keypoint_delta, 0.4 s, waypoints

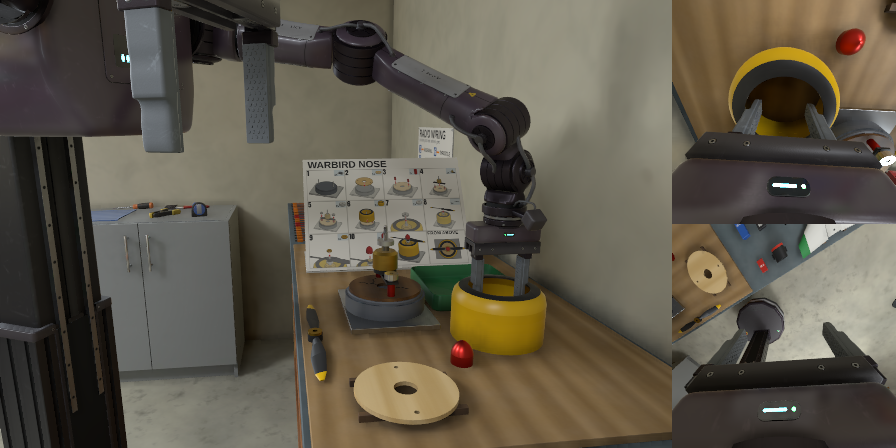R -79 4 323, 0 100 0, -30 0 -95, 110. L 274 285 753, 0 100 0, -100 0 -8, 62. Base. Camera 374, 0 21 98, 100 1 0

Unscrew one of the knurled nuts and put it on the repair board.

R500500500500500500500500500 L495457504505500506496500493 B500500500
